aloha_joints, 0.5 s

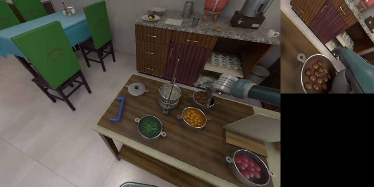R joints 101 58 -124 95 -128 47 -116, 609 -324 74, -2 -13 -99, 99 -13 0, 96, tips 15 -32 110, 21 126 110, 4 126 111, -12 127 109, -30 122 87. Torso joints 663. Base. Head 7 49. Camera 131 5 602, 65 8 -75, 12 -99 0
[1.756, 1.010, -2.168, 1.658, -2.227, 0.822, -2.025, 1.00, 0.015, -0.032, 0.110, 0.021, 0.126, 0.110, 0.004, 0.126, 0.111, -0.012, 0.127, 0.109, -0.030, 0.122, 0.087, 0.663, 0.000, 0.000, 0.000, 0.119, 0.849]

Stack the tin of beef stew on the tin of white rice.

[1.687, 0.976, -2.164, 1.615, -2.280, 0.790, -1.965, 1.00, 0.015, -0.032, 0.110, 0.021, 0.126, 0.111, 0.004, 0.126, 0.111, -0.012, 0.127, 0.108, -0.030, 0.122, 0.087, 0.663, 0.000, 0.000, 0.000, 0.119, 0.849]
